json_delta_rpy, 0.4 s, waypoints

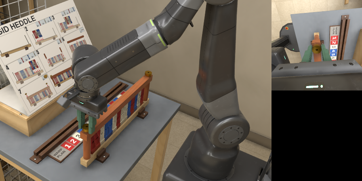R 408 200 172, 0 0 -100, 100 0 0, 27. Base. Camera -11 744 801, 36 -73 -58, -86 -50 9

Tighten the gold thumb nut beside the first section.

{"arm": {"position": {"x": -0.4, "y": -0.6, "z": 0.4}, "rotation": {"roll": -0.1, "pitch": 0.0, "yaw": -29.1}, "grip": 0.38}, "base": {"forward": -0.1, "left": -0.2, "turn_left": 0.0}}
